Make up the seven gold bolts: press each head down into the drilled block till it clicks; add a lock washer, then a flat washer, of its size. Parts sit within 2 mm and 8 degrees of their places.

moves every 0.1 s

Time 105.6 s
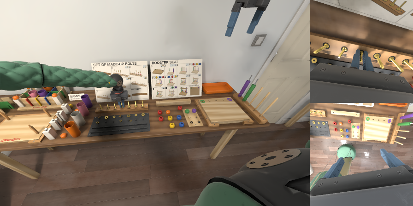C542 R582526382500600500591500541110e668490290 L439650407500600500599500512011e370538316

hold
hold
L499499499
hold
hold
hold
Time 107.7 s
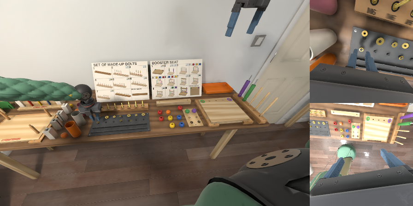C542 R583526382500600500591500541110e669490291 L406646372500600500599500512024e339528285

hold
L499506498
L499513498
L500514499
L500510500
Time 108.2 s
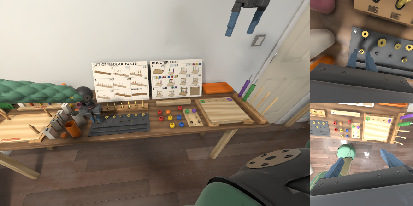C542 R583526382500600500591500541110e669490291 L406651372500600500599500512024e339530286

L500505499
L500502498
hold
hold
L499499499500500500476
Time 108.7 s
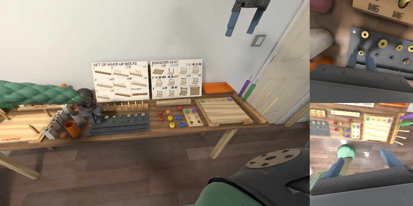C542 R583526382500600500591500541110e669490290 L406653372500600500599500512024e339531286

hold
hold
hold
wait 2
L501488500
L506478503
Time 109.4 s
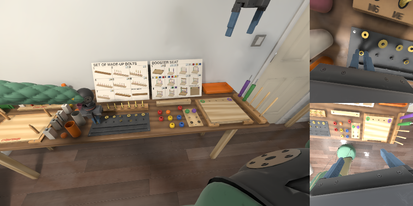C542 R583526382500600500591500541110e669490290 L406651372500600500599500512014e339531286

L520475511e515491515
L535479520e526493528
L545483526e533498536
L547486528e535500536
L546488527e536503535
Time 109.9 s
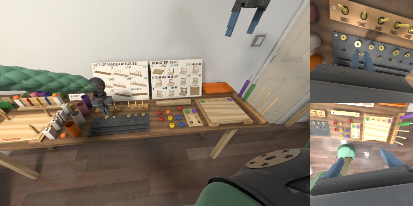C542 R583527382500600500591500541110e668490290 L423642383500600499599501512014e351526298

L547486527e538503534
L548486527e540505534
L546487528e540507532
L541489530e540509530
L534491533e538511527
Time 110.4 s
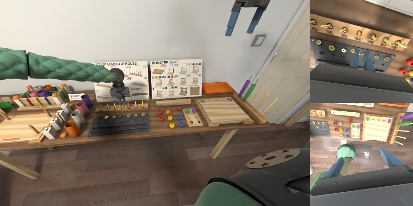C542 R582526382500600500591500541110e668490290 L447636399500600499599500512014e369526314

L518497529
L504503520
L498505510
L498504503
L499503499
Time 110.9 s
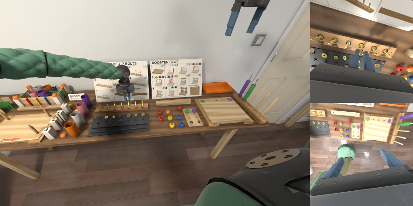C542 R582526382500600500591500541110e668489290 L451637408500600499599500512014e376530319

L500503498
L500503499
L500504499
hold
hold
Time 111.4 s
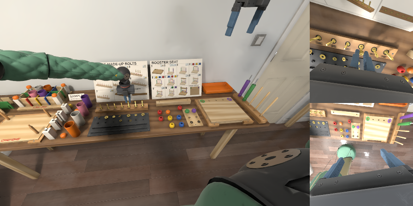C542 R582526382500600500591500541110e668489290 L451639408500600500599500512014e376532319

hold
hold
L500509499
L500520499
L499526498
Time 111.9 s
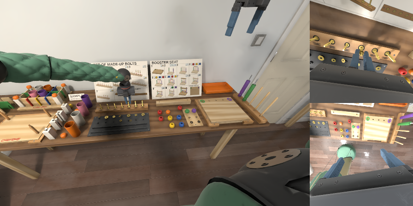C542 R582526382500600500591500541110e668489290 L451643408499600500599501512014e377534320

L499521499
L499513499e506514505
L500505499501500500510e506508504
Le506505504
hold
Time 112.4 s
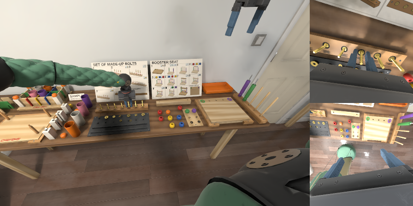C542 R582526382500600500591500541110e668489290 L451650408500600500599500512024e378538321

hold
hold
hold
hold
hold
L500493488
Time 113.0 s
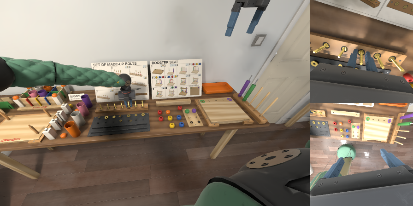C542 R582526382500600500591500541110e668490290 L451650408500600500599500512024e378538321

L500489476
L495487461
L488490451e477485483
L481491447e473484479
L479494447e472488478
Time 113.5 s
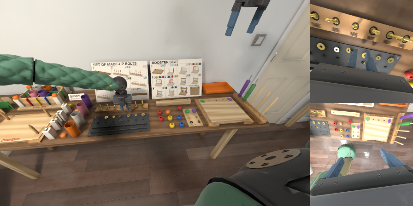C542 R582526382500600500591500541110e668489290 L447645389499600501599500512024e367529312

L483499458e478495483
L488503471e487501490
L494503485e495504497
L498500494e500504501
Le502504503
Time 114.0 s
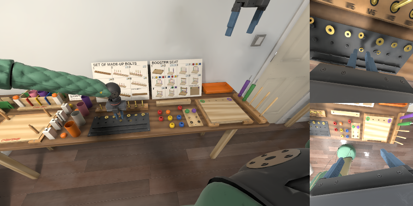C542 R583526382500600500591500541110e668490290 L443646376500600500599500512024e359526306

hold
L500500498
L500506498
L500512499
L499513499
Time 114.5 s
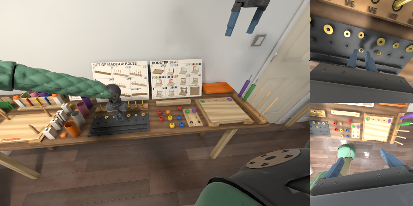C542 R582526382500600500591500541110e668490290 L443649376500600500599500512024e359528307

L499510499
L499506499
hold
hold
L500499498500500500476
